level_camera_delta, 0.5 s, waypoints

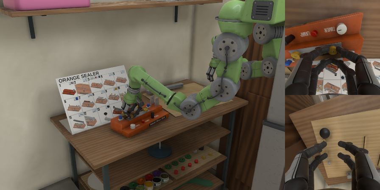R 467 581 1645, 0 100 0, -93 0 -36, 28, tips 18 -22 146, 18 22 146, -18 22 147, -18 -22 147. L -71 633 1274, -16 96 24, -83 0 -55, 13, tips 19 15 145, 18 -14 145, -18 -5 145, -18 3 145. Base. Camera 716, 0 38 92, 100 1 0

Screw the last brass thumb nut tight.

R500500500500500500500t500500500i500500500m500501500r500500500 L504498506501542501487t499469481i500542470m500542464r500458463 B500500500
